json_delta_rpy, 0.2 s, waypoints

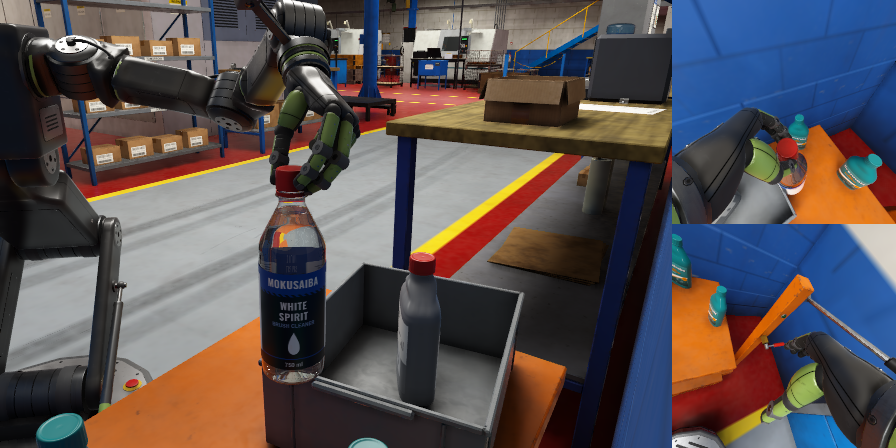R 420 75 1014, 0 0 -100, 100 0 0, 96, tips 15 -12 123, 21 106 124, 4 106 125, -13 107 122, -28 104 102. L 569 576 964, 34 -42 -84, -77 -64 1, 27, tips 15 -25 124, 24 -67 125, 8 -68 125, -10 -43 56, -22 -42 51. Camera 1093 527 1094, -93 17 -33, 18 98 0

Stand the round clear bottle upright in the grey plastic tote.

{"right": {"position": {"x": -0.4, "y": -0.1, "z": 0.1}, "rotation": {"roll": 0.1, "pitch": -0.1, "yaw": 0.0}}, "left": {"position": {"x": -26.0, "y": 46.5, "z": 3.4}, "rotation": {"roll": 0.0, "pitch": 0.0, "yaw": -0.5}, "grip": 0.13, "thumb": {"thumb_x": 5.6, "thumb_y": -39.4, "thumb_z": -17.1}, "index": {"index_x": -3.2, "index_y": 21.6, "index_z": -7.9}, "middle": {"middle_x": -1.7, "middle_y": 20.5, "middle_z": -8.5}, "ring": {"ring_x": -0.1, "ring_y": -0.2, "ring_z": -0.1}, "little": {"little_x": 0.3, "little_y": 0.0, "little_z": 0.0}}}
